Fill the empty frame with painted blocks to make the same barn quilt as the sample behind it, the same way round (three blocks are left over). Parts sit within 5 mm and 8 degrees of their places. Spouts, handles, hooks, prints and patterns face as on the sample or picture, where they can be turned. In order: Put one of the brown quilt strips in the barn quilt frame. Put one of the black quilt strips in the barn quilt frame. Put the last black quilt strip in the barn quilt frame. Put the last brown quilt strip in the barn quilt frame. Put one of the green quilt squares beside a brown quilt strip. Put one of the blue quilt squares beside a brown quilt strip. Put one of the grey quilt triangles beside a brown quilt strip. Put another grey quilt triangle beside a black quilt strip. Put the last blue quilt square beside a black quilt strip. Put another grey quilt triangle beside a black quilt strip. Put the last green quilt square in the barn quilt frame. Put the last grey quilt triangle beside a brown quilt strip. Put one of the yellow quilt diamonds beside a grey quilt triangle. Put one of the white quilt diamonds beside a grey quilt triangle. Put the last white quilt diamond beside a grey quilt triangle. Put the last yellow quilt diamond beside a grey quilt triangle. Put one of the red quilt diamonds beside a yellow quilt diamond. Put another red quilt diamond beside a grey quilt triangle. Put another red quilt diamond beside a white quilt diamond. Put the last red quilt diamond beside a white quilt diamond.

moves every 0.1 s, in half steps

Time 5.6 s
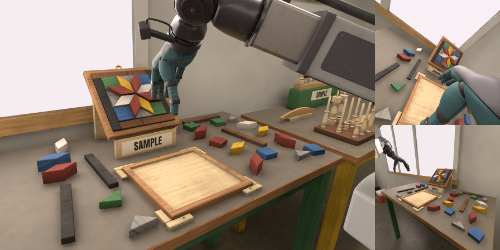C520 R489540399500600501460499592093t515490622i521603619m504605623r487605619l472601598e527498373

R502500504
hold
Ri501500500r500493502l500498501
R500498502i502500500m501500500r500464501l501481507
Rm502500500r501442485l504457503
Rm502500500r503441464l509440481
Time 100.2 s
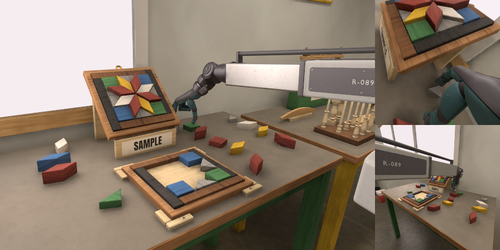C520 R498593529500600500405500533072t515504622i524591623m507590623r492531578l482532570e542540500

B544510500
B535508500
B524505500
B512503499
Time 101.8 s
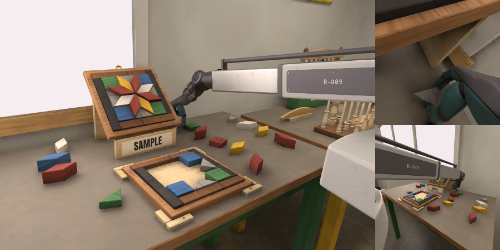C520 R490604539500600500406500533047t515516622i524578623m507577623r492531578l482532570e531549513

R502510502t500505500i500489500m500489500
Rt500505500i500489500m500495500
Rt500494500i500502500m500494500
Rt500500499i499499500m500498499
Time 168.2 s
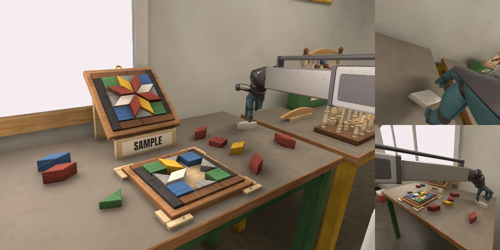C520 R574595553501600500512500599062t515509622i523586623m507586623r491532578l482532570e579542500

hold
hold
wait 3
R498502498
hold
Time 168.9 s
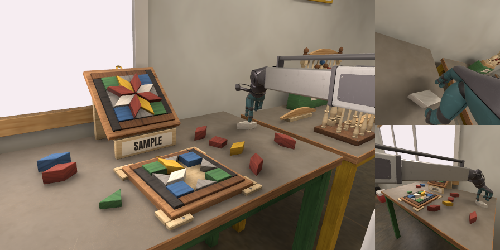C520 R574596553501600500512500599062t515509622i523586623m507586623r491532578l482532570e578542500

hold
hold
R500514502t500503500i500501500m500496500
R500528502t500507500i500497500m500493500
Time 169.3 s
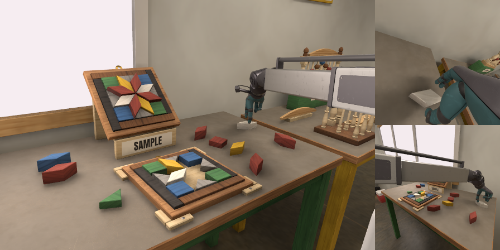C520 R574598553501600500512500599059t515511622i523587623m507583623r491532578l482532570e578543500

R500528500t500510500i500494500m500490500
R500520500t500509500i500491500m500490500
Rt500506500i500492500m500494500
Rt500504500i500492500m500494500
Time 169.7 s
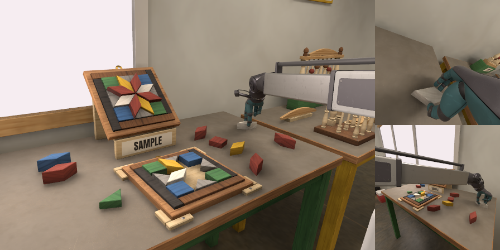C520 R574601553501600500512500599039t515521622i523577623m507573623r491532578l482532570e578547500

R500500500t500504500i500493500
Rt500494500m500499500
Rt500500499i500495499m500497498r500499498
Rt501507498i500494499m500494498r500499496l501500497
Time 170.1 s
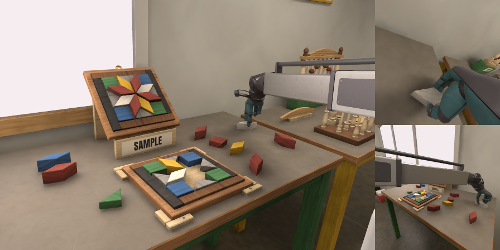C520 R574601553501600500512500599036t515519622i523570623m507570622r491531578l482532570e578547500

Rt501516496i499489498m499488497l502499496
Rm499490498r500499496
Rr500499496l502499496
Rr500499496l501499496
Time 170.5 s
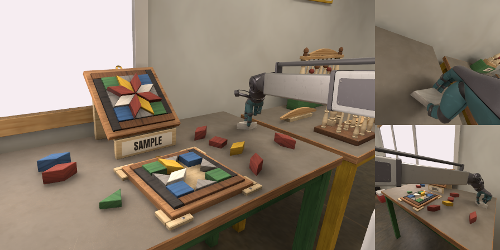C520 R574601553501600500512500599033t515519622i523568623m506567623r492530573l484530564e578547500

R500496500r500499496l501499496
R498480498r500499496l501500497
R496464490500498500500r500499496l501500497
R485464475500494500500r500499496l500500498
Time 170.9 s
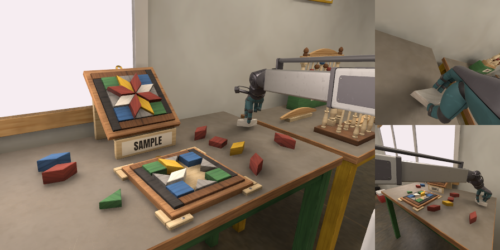C520 R573596551501600500511500599033t515519622i523568623m506567623r492529569l484530560e578544499

R474472457500490500500r500499496l500500498
R461482436500486500500r500500496l500501499
R453486422500484500500
R450488414500484500500
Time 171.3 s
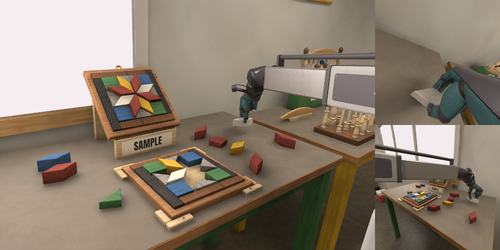C520 R564592536501600501500499600033t515519622i523568623m506567623r492528566l483531557e574540486

R448488412498482500500r500500497l500501500
R448490412498482502500
R448490412500482502500
R448492412500482500500
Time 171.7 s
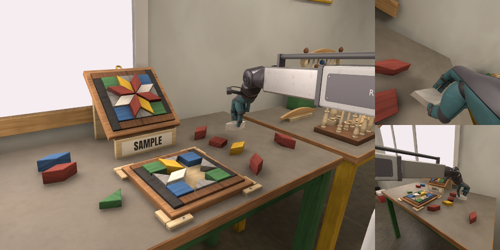C520 R552590517501600501487499599033t515519622i523568623m506567623r492528564l483531557e568537468

R448492414498482500500
R446494412498480500500
R448494412498480500500
R448494412498482500500
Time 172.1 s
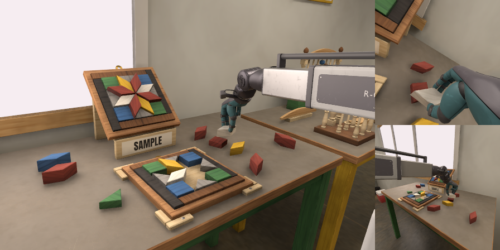C520 R541589497501600501473499596033t515519622i523568623m506567623r492528564l483531557e562536450

R448494414498482500500
R448496414498482502500
R448496414498482502500
R448498414500482500500
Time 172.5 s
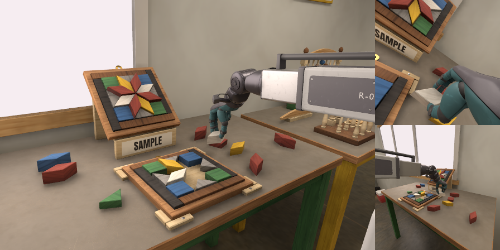C520 R529588478501600501460499592033t515519622i523568623m506567623r492528564l483531557e556535434

R446498412500482500500t500515497
R448498414498482500500
R448498414498482502500
R450500418498482502500
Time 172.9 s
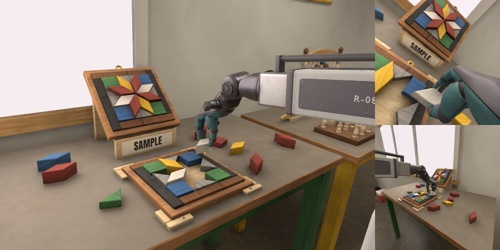C520 R517587458500600502448499585033t515519622i523567623m506567623r492528564l483531557e550534418

R457502428498484500500
R465506443498486500500
R474508459498490502500
R487504479
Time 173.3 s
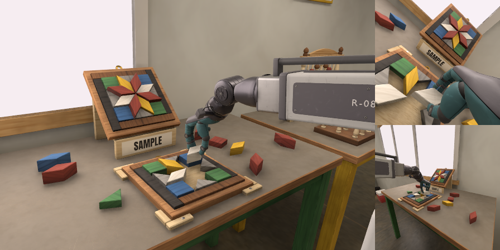C520 R510589447500600501441499580033t515519622i523567623m506567623r492528564l483531557e546535408

hold
hold
hold
hold
hold
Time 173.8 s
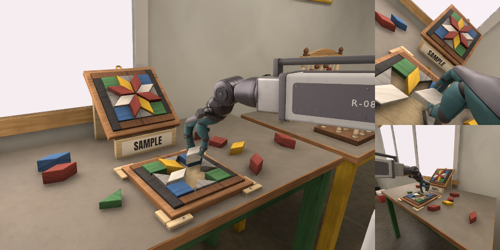C520 R510589446500600501441499580033t515519622i523567623m506567623r492528564l483531557e546535407

R502500506
hold
hold
R502500502
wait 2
R500506502
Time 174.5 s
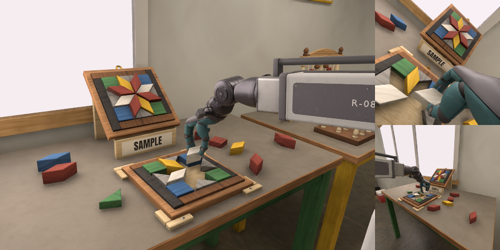C520 R510589447500600501441499580033t515519622i523567623m506567623r492528564l483531557e546535408

R500514502502502498500
R500520502
R502522502
R502524502
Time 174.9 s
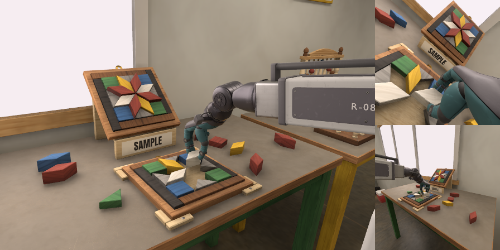C520 R510593447501600502441499581033t515519622i523567623m506567623r492528564l483531557e545538407

R502524502
R500520502
R500514502
R502508502
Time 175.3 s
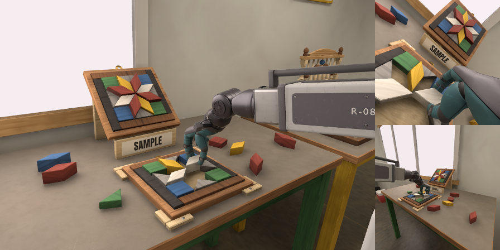C520 R510597447501600502441499581033t515519622i523567623m506567623r492528564l483531557e545542407

hold
hold
R500500502
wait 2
R502502504t500508499i500496500m500496499
Rt501500500i500501500m500501500r501500500
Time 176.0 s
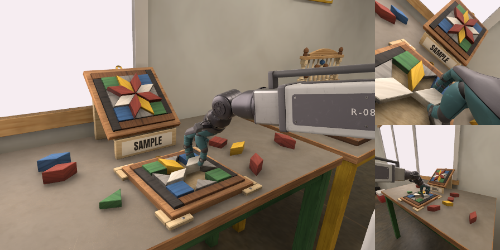C520 R510598447501600502441499581034t514519622i523568623m506568623r492528564l483531557e545542408

R502502504t500499500r500500501
R502500504m500501500r499500500
R502500504t500499500i500501500m500501500r499500500
R502500504m500502500
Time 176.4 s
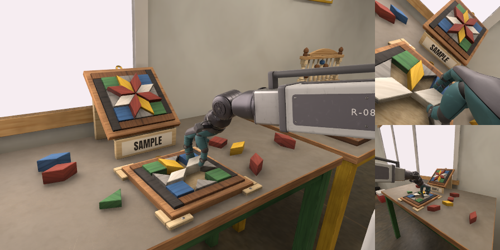C520 R510598447501600502441499581037t515517622i523569623m506569623r492528565l483531557e545542408

R502498502t500496500i500505500m500506500
R502494502t500494500i500511500m500512500r500500504l500500502
R504478506t500491500i500513500m500513500r500502509l500500505
R511464514498502500500t500493500i500511500m500511500l500500510
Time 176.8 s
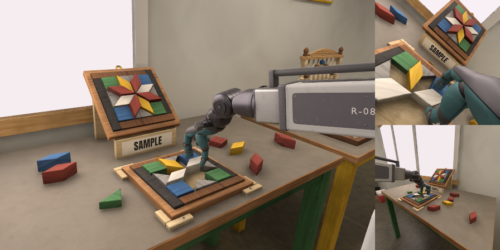C520 R510596448501600502441499581054t515511622i523579623m506580623r492529569l483531559e545541408

R527470527498504500500t500497500r499502507l499501507
R542484542500504500500r499501505l499501507
R557494560500506502500t500501500l500501502
R569500571500508502500t500501500l500500504
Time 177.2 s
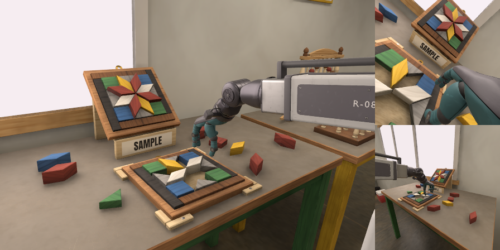C520 R519591456500600501444500583063t515508622i523585623m506586623r491531577l482532568e552537415

R575504575500510500500l500500502
R575506577500510498500
R575508577500510498500l500501501
R575510575500510500500
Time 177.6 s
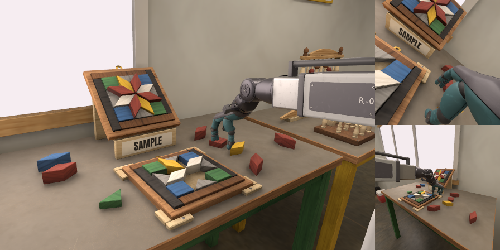C520 R535593472501600500450500587062t515509622i523585623m506586623r491531578l482532570e563538428

R571512573500510500500
R565512567500508500500
R552510554500506500500
R540508538502506498500
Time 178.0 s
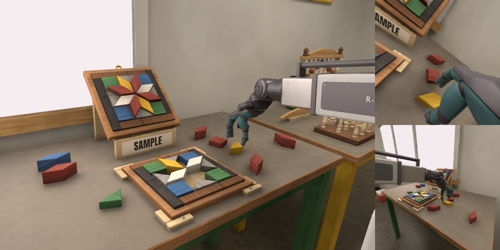C520 R549595486500600499455500590062t515509622i523585623m506586623r491531578l482533570e573540440

R521506519
hold
R500500502500500500500
hold
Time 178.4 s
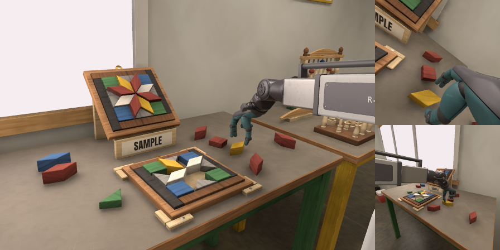C520 R552596489500600500457500590062t515509622i523585623m506586623r491531578l482533570e575541442

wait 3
R498500500
hold
hold
R500502500
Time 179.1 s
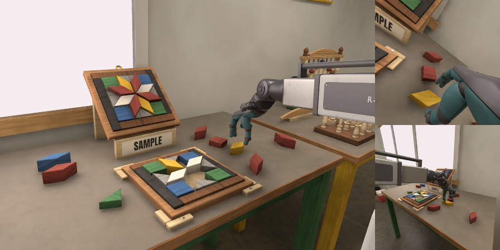C520 R552596489500600500457500590062t515509622i523585623m506586623r491531578l482533570e575541442

hold
hold
R500514502t500504500i500497500m500496500
R500528500t500507500i500493500m500493500
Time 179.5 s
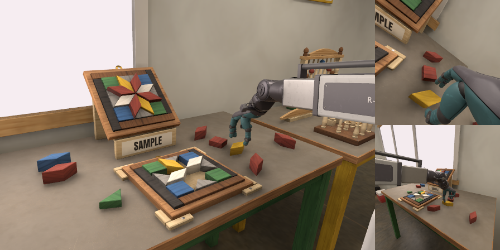C520 R552597489500600500457500590061t515510622i523585623m506585623r491531578l482533570e575542442

R500530500t500510500i500491500m500490500
R500522502t500509500i500490500m500490500
R502512502t500507500i500490500m500493500
Rt500505500i500495500m500495500
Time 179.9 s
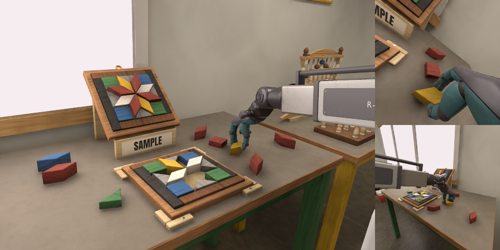C520 R552602489500600500457500590038t515520622i523573623m506574623r491531578l482533570e575546442

Rt500505500i500496500m500496500
Rt500496499m500498499
Rt501502498i500494499m500496498r500500497l501499498
Rt501510497i499492499m500494498r501499496l502499496
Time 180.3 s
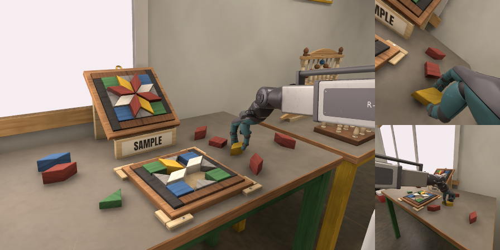C520 R552602488500600500457500590036t515519622i524569623m506570622r491531578l482532569e575546442

Rt501512497i499494499r501499496
Rt501515497i499491499m500492499r500499496l502500496
Rr500499496l501499496
Ri499490498m500491498r500499496l501499496
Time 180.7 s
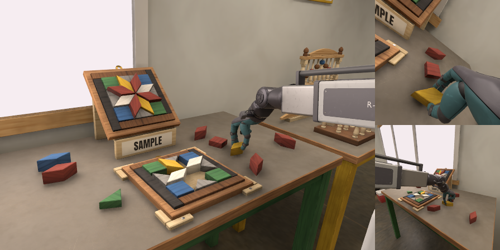C520 R552602488500600500457500590033t515520621i523568623m506569623r492530573l483531564e575546442

R500496500t501515497r500499496l501499496
R498480498r500499496l501500496
R496462494500504500500i500492499m500493498r500499496l500500497
R491462484500512500500r500499496
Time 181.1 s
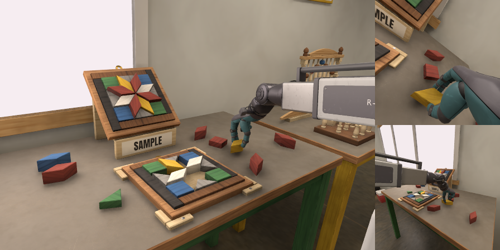C520 R551598488500600500458500591033t515519622i524567623m507568623r492528569l484531559e574543441

R485472473500520500500
R476480461500526500500t502514497r500500497l500501499
R472482453500532500500t502512498i499493499m499493498
R468484447500536500500t501511498i499494499m499494498r500500497
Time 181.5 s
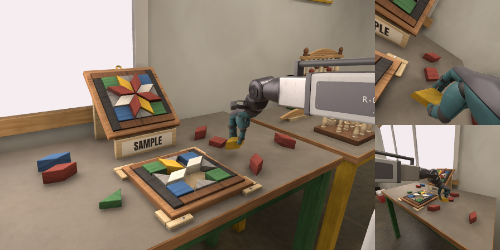C520 R546592479500600501476499597034t515519622i525567624m507568623r492528566l483531557e567538431

R468484445500538500500t501510498m499495498r500501498
R468484447500538502500t501510498i499495499r500501498
R468486447500536502500
R468486445498538500500t501512498i499494499
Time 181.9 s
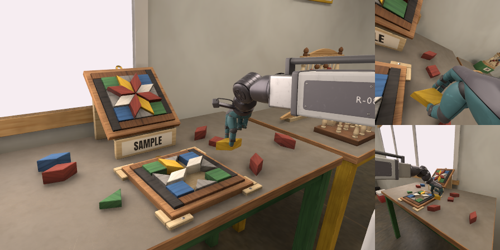C520 R539589467500600502504498600034t516519622i524568623m506568623r492529564l483531557e555535418

R468486445498538500500t501514497i499493499m500494498
R468490447500536500500t501515497
R468494447500538500500
R468498447498538500500t501513497
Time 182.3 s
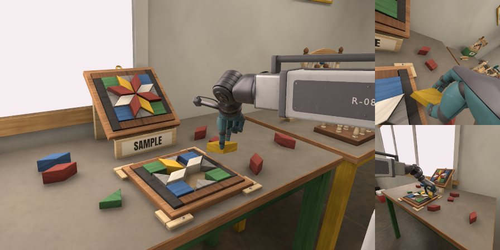C520 R532586455500600502533498594033t516519622i524568624m506568623r492529564l483531557e543533408

R468500447498536500500t501511497
R468502447498536500500t500511498i499494499
R468504445498538500500t500510498m500495498
R468506445498538500500t501514497i499493498m500494498
